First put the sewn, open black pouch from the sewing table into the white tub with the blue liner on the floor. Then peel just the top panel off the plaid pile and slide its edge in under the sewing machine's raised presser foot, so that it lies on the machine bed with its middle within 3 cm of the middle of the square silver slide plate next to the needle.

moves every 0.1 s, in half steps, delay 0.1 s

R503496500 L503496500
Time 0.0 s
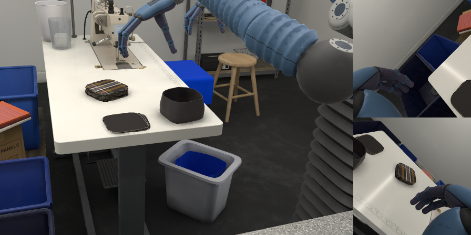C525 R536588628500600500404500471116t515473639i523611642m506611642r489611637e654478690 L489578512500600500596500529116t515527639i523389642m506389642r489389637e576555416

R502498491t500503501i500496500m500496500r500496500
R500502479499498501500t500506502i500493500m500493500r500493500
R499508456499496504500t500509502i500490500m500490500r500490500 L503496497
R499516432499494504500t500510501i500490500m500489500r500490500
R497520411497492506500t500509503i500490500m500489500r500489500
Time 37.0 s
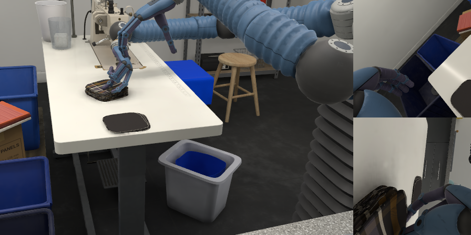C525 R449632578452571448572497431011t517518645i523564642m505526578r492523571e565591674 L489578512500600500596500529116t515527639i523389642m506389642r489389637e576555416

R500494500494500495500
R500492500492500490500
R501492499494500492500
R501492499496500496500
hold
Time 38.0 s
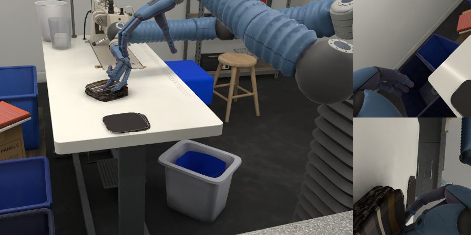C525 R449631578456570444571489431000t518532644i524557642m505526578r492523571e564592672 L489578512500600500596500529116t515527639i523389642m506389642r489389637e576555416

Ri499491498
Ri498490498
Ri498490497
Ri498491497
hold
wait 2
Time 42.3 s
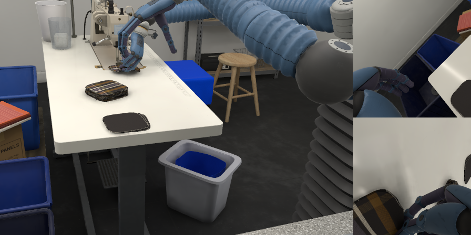C525 R453634646436576510531537412000t518533644i523551641m505526577r492523571e591572700 L489578512500600500596500529116t515527639i523389642m506389642r489389637e576556416

R494494524
R496494513501502501500
hold
hold
hold
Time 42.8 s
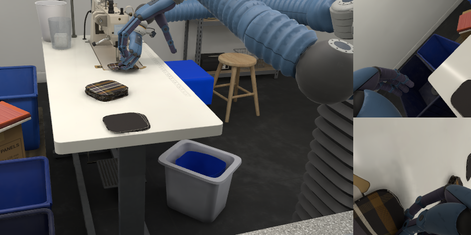C525 R451634652436576510530538412000t518533644i523551641m505526577r492523571e591572700 L489578512500600500596500529116t515527639i523389642m506389642r489389637e576556416

R501496501
R500496506
R499496507
R500494506
R502494504
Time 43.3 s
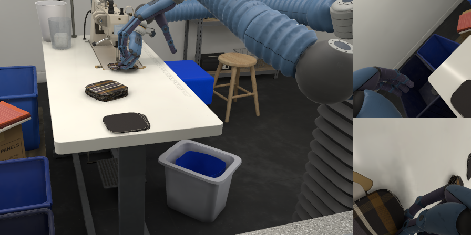C525 R450634653436576510530538412000t518533644i523551641m505526577r492523571e591572700 L489578512500600500596500529116t515527639i523389642m506389642r489389637e576556416

hold
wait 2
Rt500488501i498507500
hold
Ri499507499
Ri500508500
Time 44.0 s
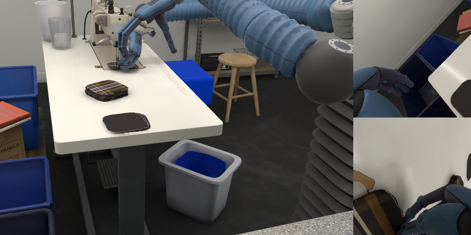C525 R450634653436576511530538412002t518524645i522556641m505526577r492523571e591572700 L489578512500600500596500529116t515527639i523389642m506389642r489389637e576556416

Ri501509501
Ri501510501
Ri501508501
hold
hold
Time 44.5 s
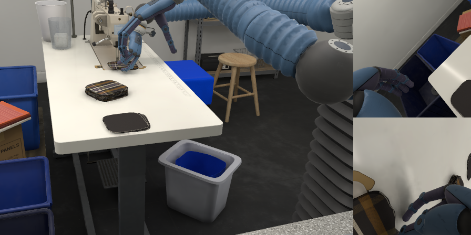C525 R450634653436576511530538412010t518522645i523569642m505525577r492523571e591572700 L489578512500600500596500529116t515527639i523389642m506389642r489389637e576556416

hold
R505496488
R510494477
R513492468
R515486465
R523474456
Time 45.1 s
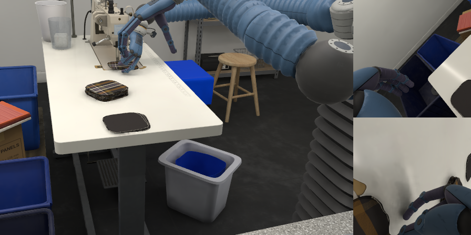C525 R452634649436576511530538412011t518522645i523570642m505525577r492523571e592572700 L489578512500600500596500529116t515527639i523389642m506389642r489389637e576556416

R533460449
R542446438
R546438431
R545438433
R541444440
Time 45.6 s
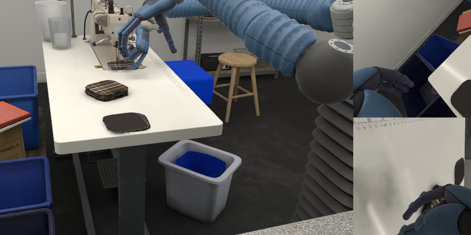C525 R461623634435576511530538412011t518522645i523570642m505525577r492523571e595569702 L489577512500600500596500529116t515527639i523389642m506389642r489389637e576556416

R529460456
R518474474
R509486487
hold
hold
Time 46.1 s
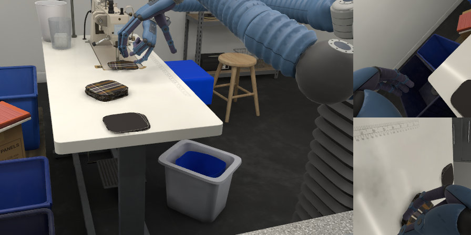C525 R466616626436576511530538412011t518522645i523570642m505525577r492523571e595568702 L488578512500600500596500529116t515527639i523389642m506389642r489389637e576556416

hold
hold
hold
hold
hold
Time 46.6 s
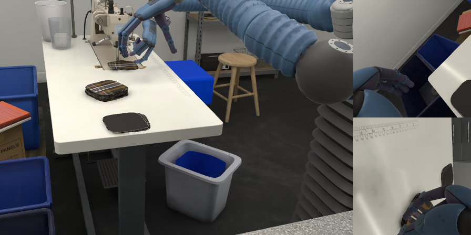C525 R466616626436576511530538412011t518522645i523570642m505525577r492523571e595568702 L489578512500600500596500529116t515527639i523389642m506389642r489389637e576556416

hold
hold
hold
hold
hold
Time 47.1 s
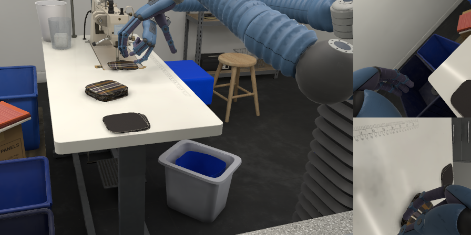C525 R466616626436576511530538412011t518522645i523570642m505525577r492523571e595568702 L489578512500600500596500529116t515527639i523389642m506389642r489389637e576556416

done
